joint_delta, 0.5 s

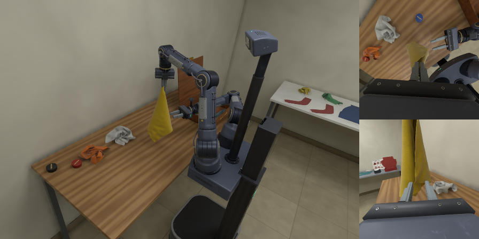R joints 61 77 68 125 50 6 -151, 437 -10 220, 37 93 -3, 93 -37 0, 31. L joints -59 39 -56 59 12 100 145, 475 67 432, 0 0 -100, -71 -71 0, 2. Torso joints 593. Base. Camera -261 1013 1006, 44 -71 -55, -80 -59 11

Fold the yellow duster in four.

L500500500500500500501498 B500500500
